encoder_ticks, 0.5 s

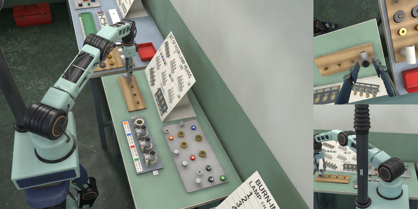R joints -53 74 11 39 -11 68 58, 412 575 90, 0 0 -100, -4 100 0, 48. Torso joints 435. Base. Camera 203 -697 1182, 20 65 -73, 97 -25 4
1447,2895,2173,2490,1919,2818,2706,48,435,0,0,2048

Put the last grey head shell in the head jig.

1447,2905,2171,2490,1919,2808,2706,48,435,0,0,2048
